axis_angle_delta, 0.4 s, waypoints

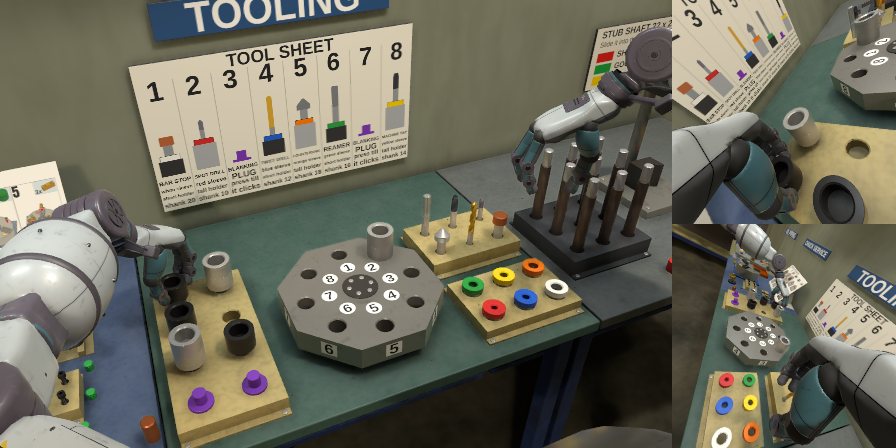R 722 -335 244, 1 0 -100, 55 84 1, 45, tips 22 25 153, 34 91 155, 9 91 154. L 942 325 66, 0 1 -100, -76 65 0, 41, tips 22 -28 153, 34 -90 154, 8 -90 154. Base. Camera 64 318 766, 77 -29 -57, -37 -93 -4

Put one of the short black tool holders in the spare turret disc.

right position: 0.0 0.0 0.0; gripper: 4.6; thumb: 0.0 0.0 0.0; index: 0.0 0.0 0.0; middle: 0.0 -0.1 0.0
left position: 0.0 0.0 0.6; rotation: -0.77 -0.59 -0.22 0.4; gripper: 2.7; thumb: 0.3 -3.1 -0.9; index: -0.2 1.6 -0.4; middle: 0.0 1.5 -0.5
base: 0.0 0.0 0.0
